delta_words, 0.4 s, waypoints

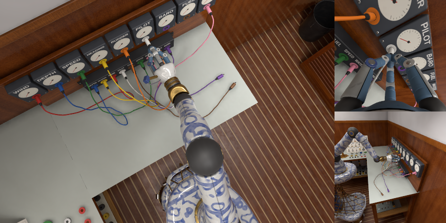R -64 943 414, -49 9 87, 71 -54 46, 0, tips 0 -4 148, 3 4 147, -6 4 148. Base. Camera 2018, 0 98 18, 100 0 0

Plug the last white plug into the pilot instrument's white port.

R right 1 up 2 near 3 tipaway 0 open 59t500532474i465477460m538478459 B500500500
